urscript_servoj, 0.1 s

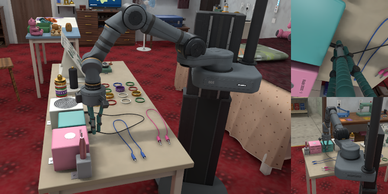R joints 58 5 58 90 -9 38 15, 331 -505 49, 1 0 -100, -100 -2 -1, 14. Torso joints 801. Base. Camera 1216 -187 652, -90 -11 -43, -14 99 5
servoj([1.0179, 0.0886, 1.0075, 1.5635, -0.1577, 0.6631, 0.2594])
rq_move(226)
set_torso([0.801])
set_base([0.000, 0.000, 0.0000])

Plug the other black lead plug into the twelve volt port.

servoj([1.0203, 0.0844, 1.0256, 1.5180, -0.1653, 0.6891, 0.2539])
rq_move(255)
